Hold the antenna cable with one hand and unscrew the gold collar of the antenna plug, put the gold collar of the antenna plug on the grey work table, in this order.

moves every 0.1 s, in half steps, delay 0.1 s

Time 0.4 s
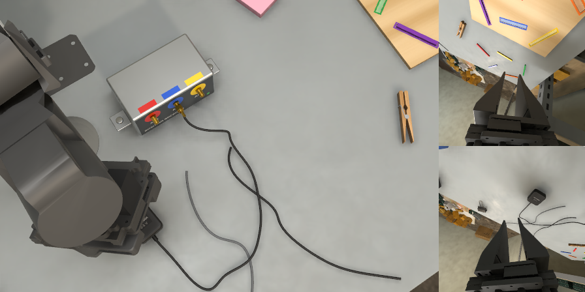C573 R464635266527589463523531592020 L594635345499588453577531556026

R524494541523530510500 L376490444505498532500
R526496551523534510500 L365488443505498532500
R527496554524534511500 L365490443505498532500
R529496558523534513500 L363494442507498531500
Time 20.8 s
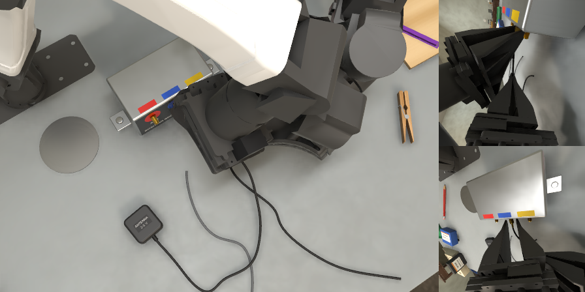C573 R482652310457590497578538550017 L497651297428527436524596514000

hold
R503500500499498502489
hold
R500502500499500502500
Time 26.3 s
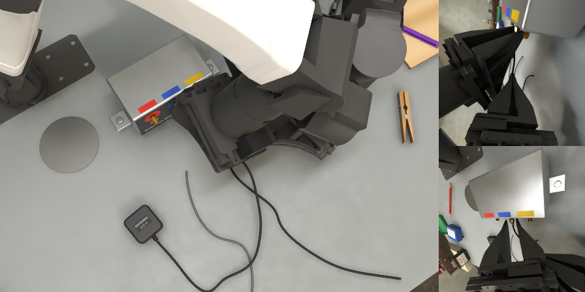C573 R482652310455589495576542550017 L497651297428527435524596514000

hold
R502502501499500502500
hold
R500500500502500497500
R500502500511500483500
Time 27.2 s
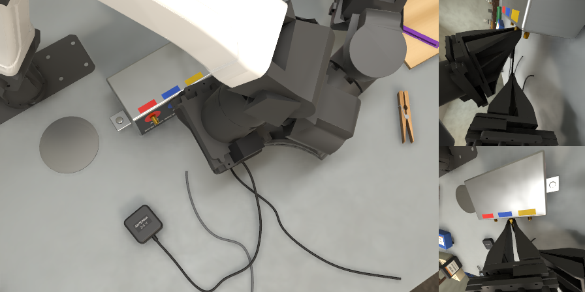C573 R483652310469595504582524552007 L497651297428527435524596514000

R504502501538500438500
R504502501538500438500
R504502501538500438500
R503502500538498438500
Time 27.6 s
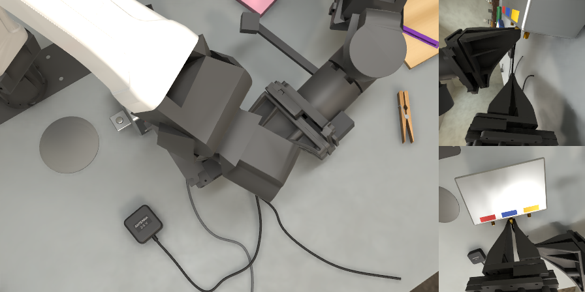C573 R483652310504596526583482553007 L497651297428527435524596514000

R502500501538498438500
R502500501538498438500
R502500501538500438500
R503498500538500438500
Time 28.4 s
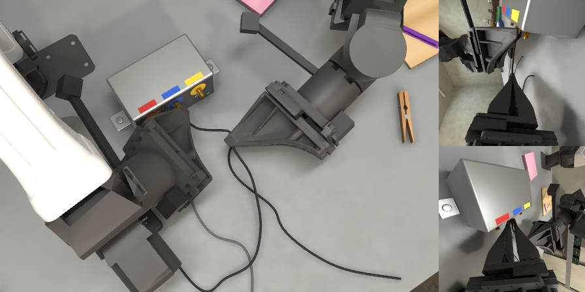C573 R483652310558553562545416530007 L497651297428527435524596514000

hold
hold
hold
R504500495502502497510
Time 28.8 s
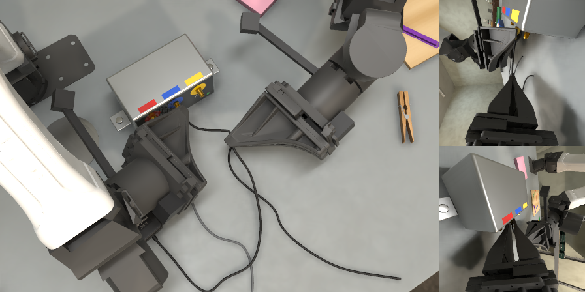C573 R483652310563542565535410524007 L497651297428527435524596514000

hold
hold
R504496498
R504496498500502497500
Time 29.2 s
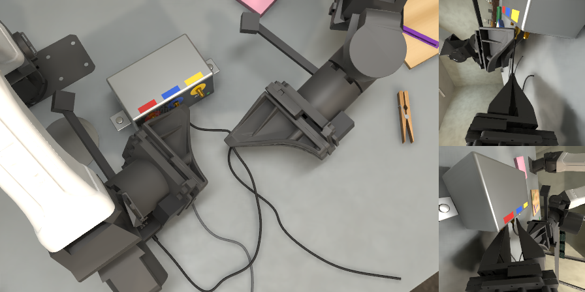C573 R483652310563542565535409524017 L497651297428527435524596514000

R502498497494502508500
R500498500486502522500
R499500502475502539500
R498502503466500550500
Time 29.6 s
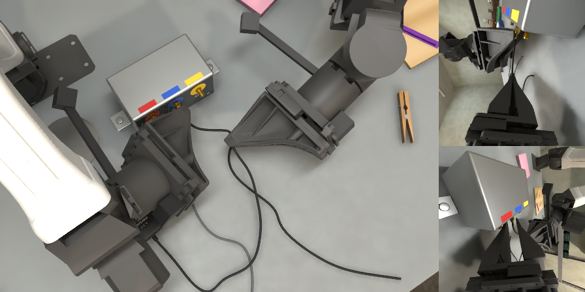C573 R483652310560549563542413528017 L497651297428527435524596514000

R499502502463500557500
R501502498462500559500
R504500495459502559500
R502500494459502559500
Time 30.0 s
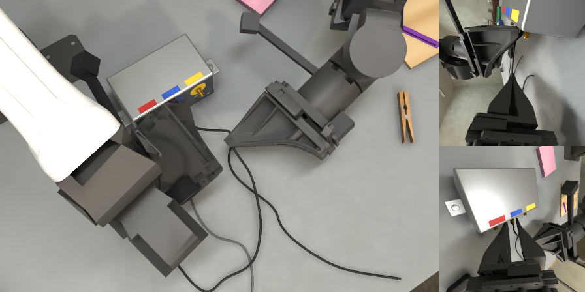C573 R483653310538578550567439543017 L497651297428527435524596514000

R500500497459502559500
R500498497460500558500
R498498499461500561500
R498500499462500562500
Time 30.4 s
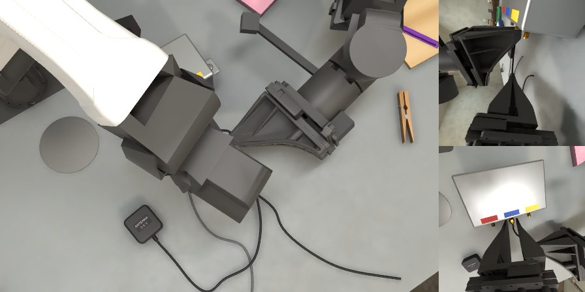C573 R483653310508595529582478553017 L497651297428527435524596514000

R497500500461500561500
R497500500461500561500
R497498500463498557500
R497498500468498551500
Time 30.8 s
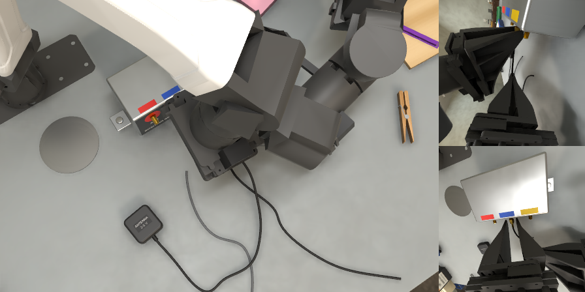C573 R483653310473596507583520553017 L497651297428527435524596514000

R497500500477498536500
hold
R500500500495500506500
hold
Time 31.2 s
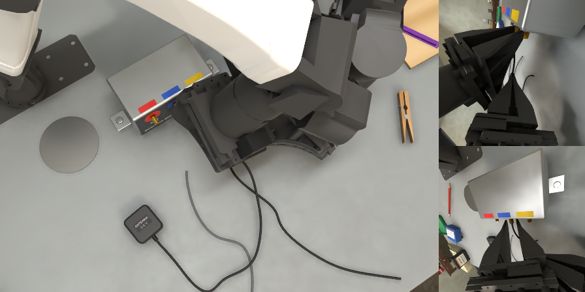C573 R482653310455589495577541550017 L497651297429527435524596514000

R500500500499500502489
hold
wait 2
R500500500500500500497
R500500500507500491500
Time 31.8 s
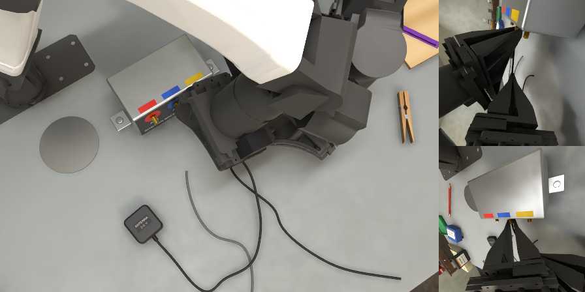C573 R482653310455589496577541549008 L497651297428527435524596514000

R502500501516500477500
R503500502526500460500
R504500501533500447500
R504502501535500441500
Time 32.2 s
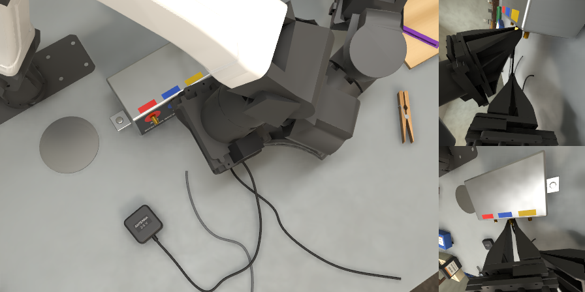C573 R482652310469595505582524552008 L497651297429527435524596514000

R504500501538500438500
R504500501538500438500
R504500501538500438500
R503500500538498438500
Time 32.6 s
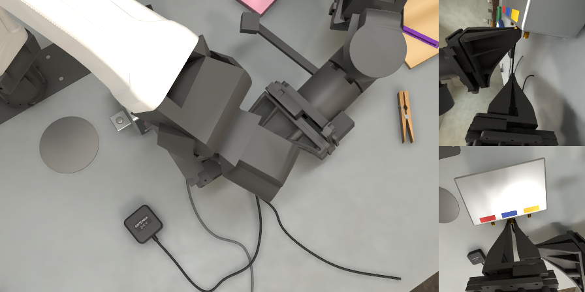C573 R483652310504596527583482553008 L497651297429527435524596514000

R503500500538498438500
R503500500538498438500
R501498498538500438500
R501498498536500437500
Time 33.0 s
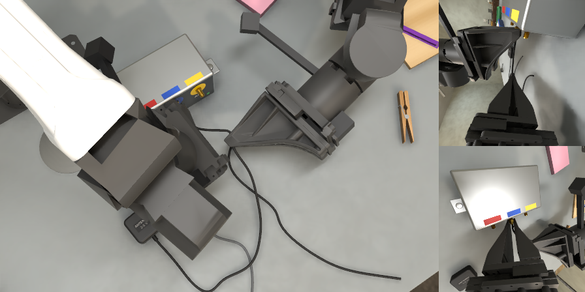C573 R483652310535581547569443545008 L497651297429527435524596514000

R501498498538500438500
R502498497534500443500
R504498495529502449500
R504498495518502464500
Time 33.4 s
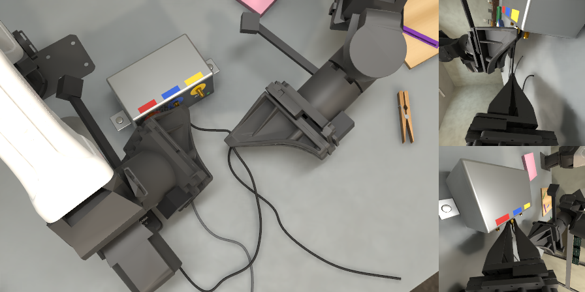C573 R483652310558552563545415529008 L497651297429527435524596514000

R504498495509504479500
R505498494503502490500
hold
hold
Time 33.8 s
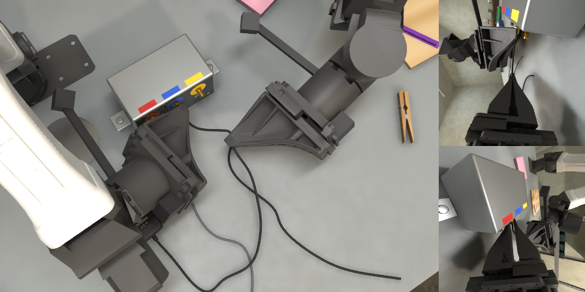C573 R483652310563542565535409524008 L497651297429527435524596514000

hold
R505500494501504496509
hold
hold
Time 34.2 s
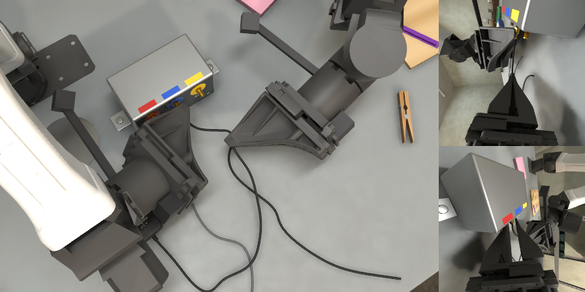C573 R483652310564541565535409523017 L497651297429527435524596514000

hold
R501498498500500500500
R500500500493500509500
R499500502484500523500
R499500502474500540500
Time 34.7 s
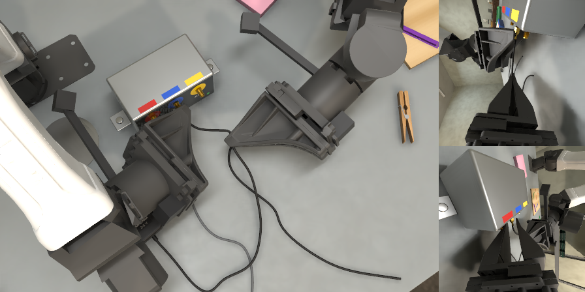C573 R483652310563544564537411525017 L497651297429527435524596514000

R499500502468500551500
R498502499463502557500
R501502496460502558500
R501500496459502559500
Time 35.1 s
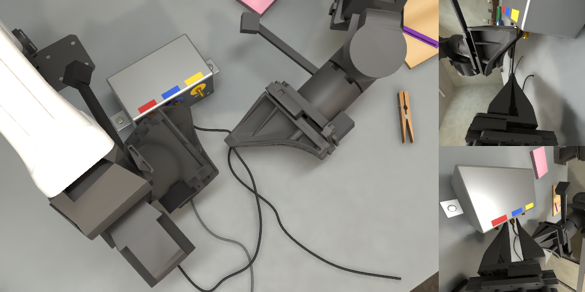C573 R483652310545571554561431539017 L497651297429527435524596514000

R501500496461500561500
R500500497461500561500
R500498497461500561500
R498500499461502561500
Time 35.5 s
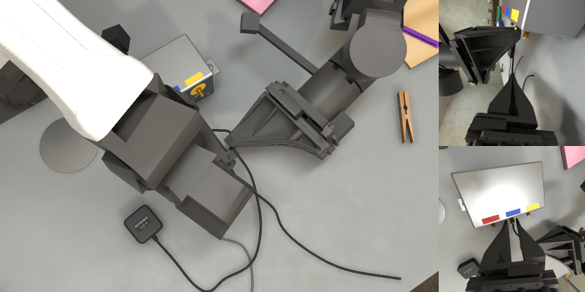C573 R483653310516592535580467551017 L497651297429527435524596514000

R497500500461500561500
R497500500459500562500
R497500500461498561500
R497500500464498556500
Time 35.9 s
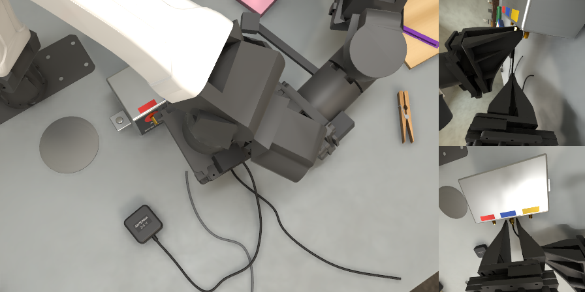C573 R483653310481597512584510553017 L498651297429527435524596514000

R497498500468498548500
R498498499476500534500
hold
R500500500
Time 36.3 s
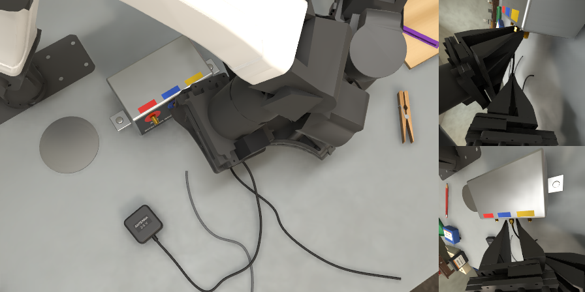C573 R482652310456590496577540550017 L498651297429527435524596514000

hold
R500500500500500503489
hold
R502500501499498502500
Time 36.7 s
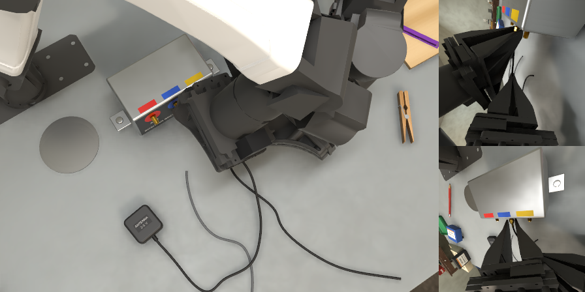C573 R482652310455589496577541549008 L497651297429527435524596514000

hold
hold
R500500500507500491497
R502502501516502477500
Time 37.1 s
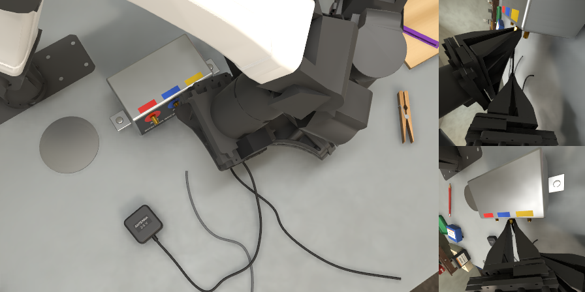C573 R482652310455589495577541549007 L498651297429527435524596514000

R503502502526500460500
R503502502533500447500
R503502502538500441500
R503502502539500439500
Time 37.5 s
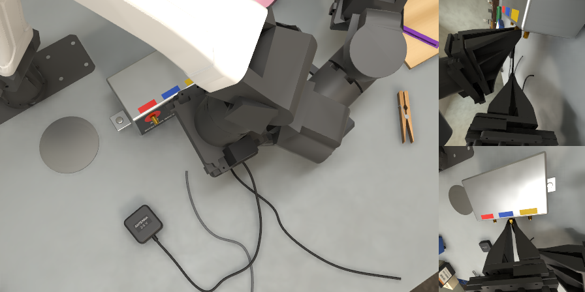C573 R483652310477597510583514553007 L498651297429527435524596514000

R504502501539500439500
R504502501538500438500
R504500501538500438500
R503500500538498438500
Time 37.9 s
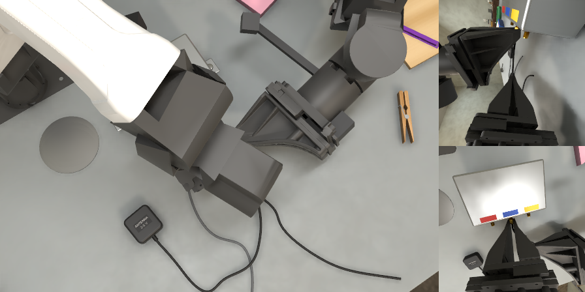C573 R483652310512594532581472552007 L498651297429527435524596514000

R503500500538498438500
R502500501538500438500
R503498500538500438500
R501498498538500438500
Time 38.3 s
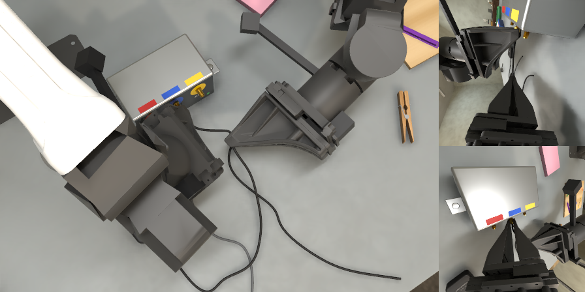C573 R483652310542575552564435542007 L498651297429527435524596514000

R502498497535500441500
R502498497529502449500
R504498495518502464500
R504498495509504479500
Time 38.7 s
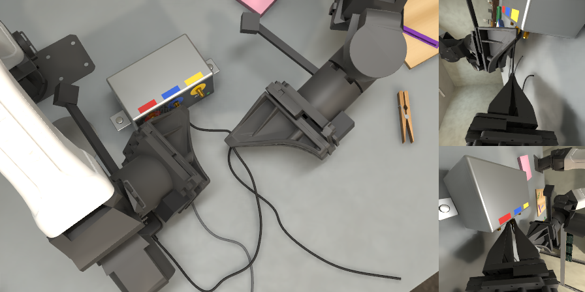C573 R483652310561546565539412526007 L498651297429527435524596514000

hold
hold
hold
R505500494501502496510
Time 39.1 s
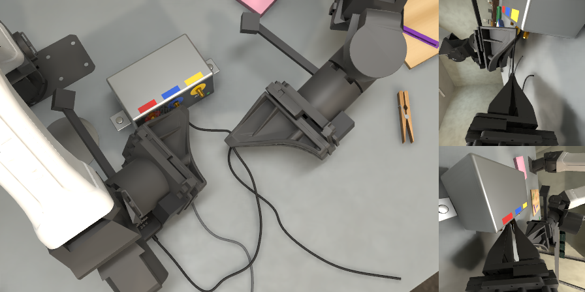C573 R483652310563542565535410524007 L498651297429527435524596514000

hold
hold
hold
R504498495496502502500
R501498498489500514500
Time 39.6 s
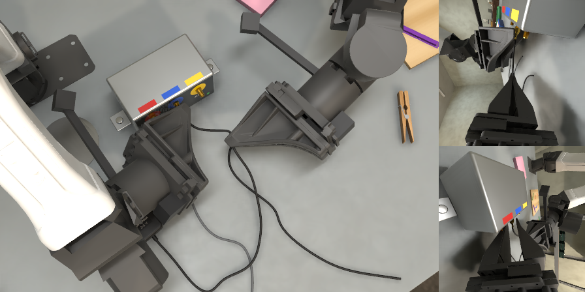C573 R483652310564541565535409523017 L498651297429527435524596514000

R500500500478500531500
R499500502470500545500
R499502502465500554500
R498502499462502559500
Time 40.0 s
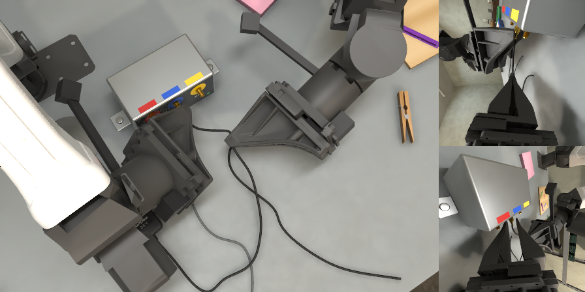C573 R484652310556556560548418532017 L498651297429527435524596514000

R501502496459502559500
R501500496459500559500
R500500497461500561500
R500498497461500561500
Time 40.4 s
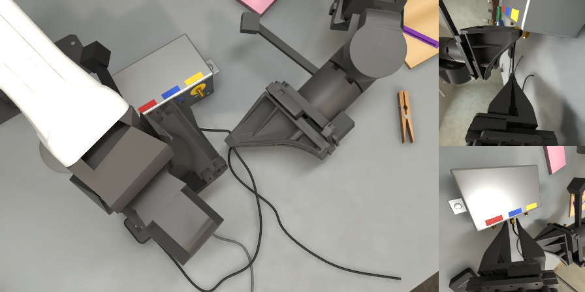C573 R483653310531584545572449546017 L498651297429527435524596514000

R498498499461502561500
R498500499461500561500
R497502500461500561500
R497500500461500561500
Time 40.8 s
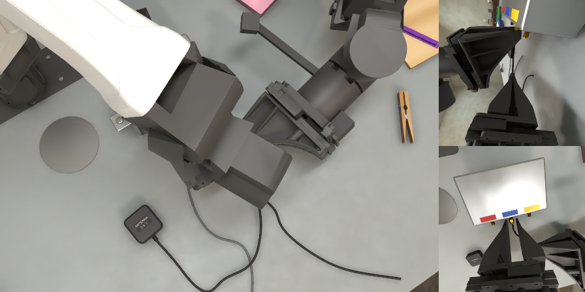C573 R483653310498597524584489553017 L498651297429527435524596514000

R496500499462500559500
R497498498465500554500
R498498499471500544500
R500498500482500526500
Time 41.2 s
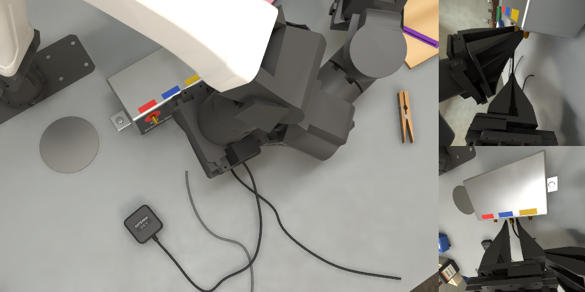C573 R482653310465594502581529551017 L498651297429527435524596514000

hold
hold
hold
R500502500499498502489
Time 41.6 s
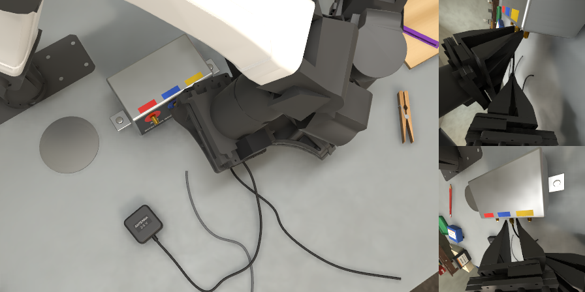C573 R482652310455589496577542549017 L498651297429527435524596514000

hold
R500500500
hold
R500500500502500497497
R500502500511500483500
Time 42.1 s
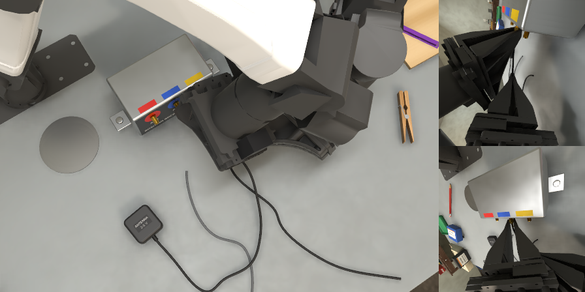C573 R482652310455589495577542549008 L498651297429527435524596514000

R502502501520500468500
R503502502531500453500
R504504501536500444500
R504504501539500439500
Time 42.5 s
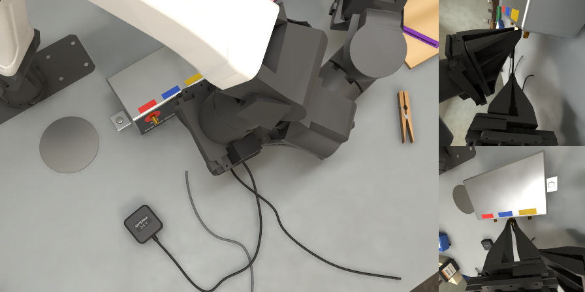C573 R483652310472596507583520553008 L498651297429527435524596514000

R504504501539500437500
R504502501539498437500
R503502500538498438500
R503502500538498438500
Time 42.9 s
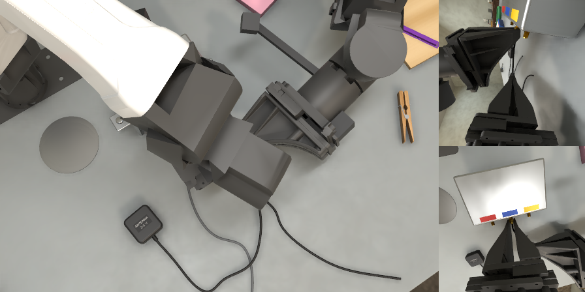C573 R483652310508595529582477552008 L498651297429527435524596514000

R503502500538500438500
R501502498538500438500
R501500498536500437500
R503500500536500437500
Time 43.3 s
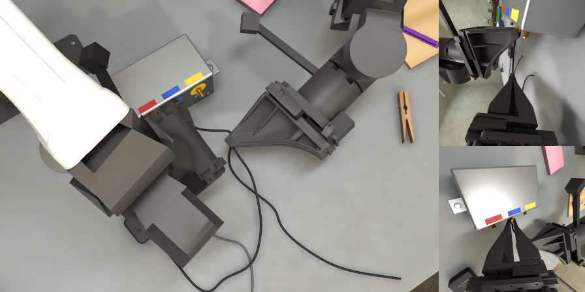C573 R483652310539577550567439543008 L498651297429527435524596514000

R504498498535500441500
R504498498532500446500
R505498496524502456500
R505500496515504471500
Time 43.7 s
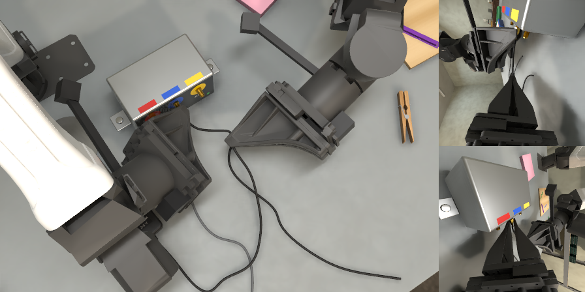C573 R483652310559549563542414528008 L498651297429527435524596514000

hold
R505500494502502491500
hold
hold
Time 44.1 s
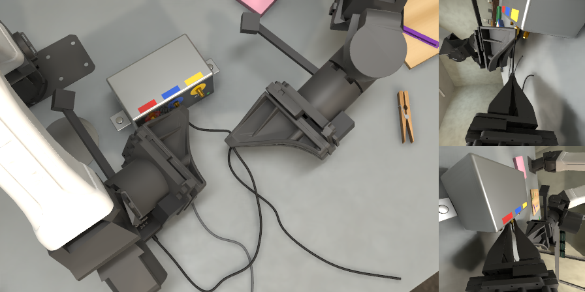C573 R483652310564541565535409523008 L498651297429527435524596514000

hold
R506500495498500496509
hold
R505500494
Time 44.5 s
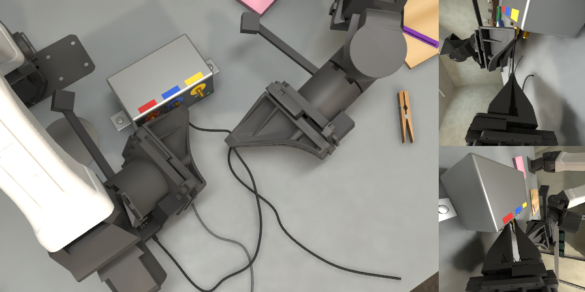C573 R483652310564541565535409523017 L498651297429527435524596514000

R505500494500502497500
hold
R502500497494500508500
R500500500486500522500
R500500500475500536500
R499502502468500548500
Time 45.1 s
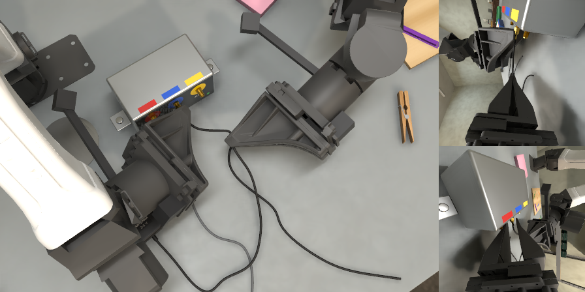C573 R483652310562546564539412525017 L498651297429527435524596514000

R499504502464500556500
R500504497462502559500
R502502494459502559500
R501500496459502559500
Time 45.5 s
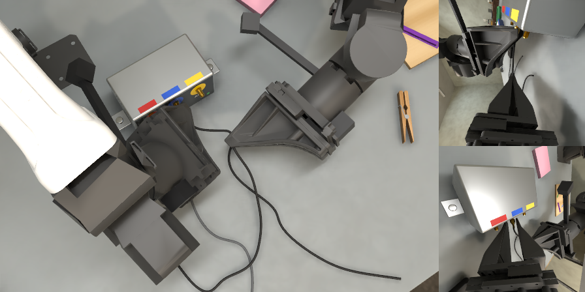C573 R483653310543573553563434541017 L498651297429527435524596514000

R501498498459500559500
R500496497459500559500
R498498499461500561500
R497500500462500562500
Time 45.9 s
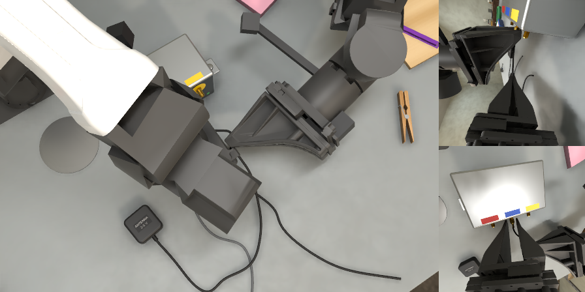C573 R483653310513594532580471552017 L498651297429527435524596514000

R497500500461500563500
R497498500459500562500
R497498500463500557500
R497498500468500551500
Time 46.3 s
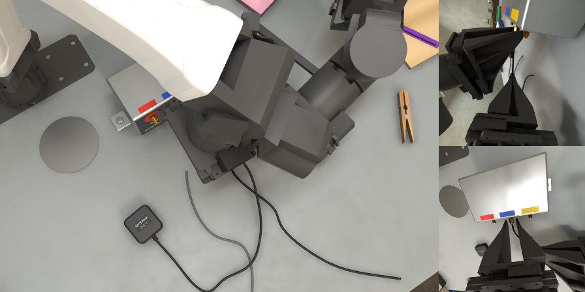C573 R483653310477597510583514553017 L498651297429527435524596514000

R498498499476500537500
hold
hold
R502500501498500503500
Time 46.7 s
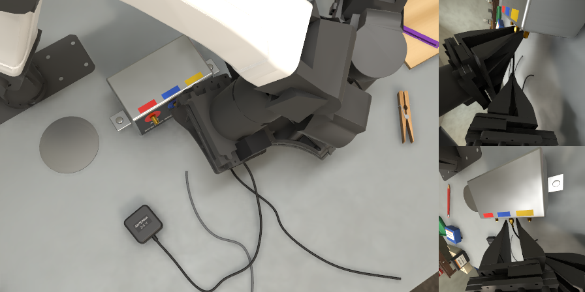C573 R482652310455589496577541549017 L498651297429527435524596514000

R502500501498500503489
hold
hold
hold
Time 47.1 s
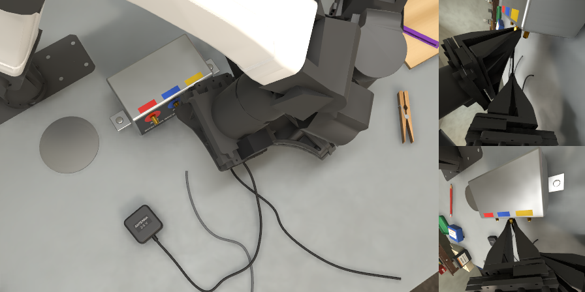C573 R482652310454589495577542549008 L498651297429527435524596514000

R500502500502498497500
R502502501509498485497
R502502501519498469500
R503504502528500454500
R504504501535500446500
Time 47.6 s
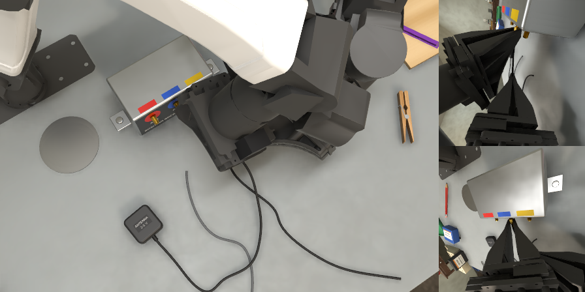C573 R482652310461592499579535551007 L498651297429527435524596514000

R504504501538500441500
R504504501539500439500
R504502501538500438500
R504502501538498438500
